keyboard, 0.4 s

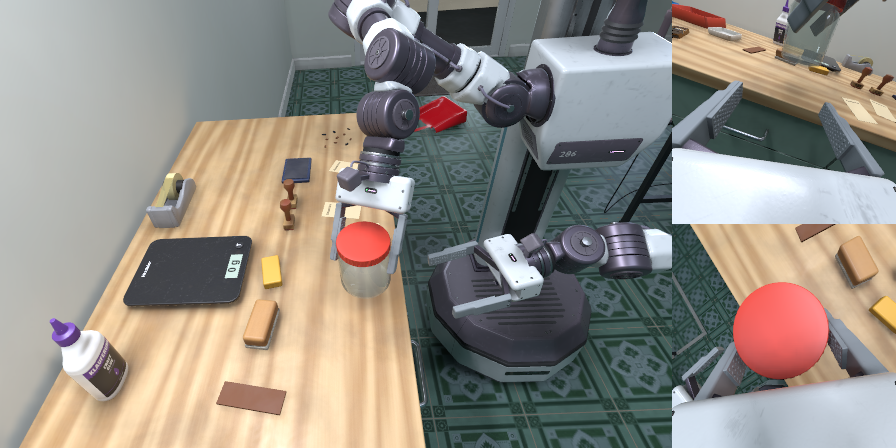R 11 473 418, -21 81 -54, -93 1 36, 83. L 154 549 425, -98 11 -18, -18 0 98, 104. Camera 591, -5 68 73, 100 7 0

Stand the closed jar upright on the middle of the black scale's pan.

R> a89 r4 w22 i1 e11 x5 L> d50 r20 w9
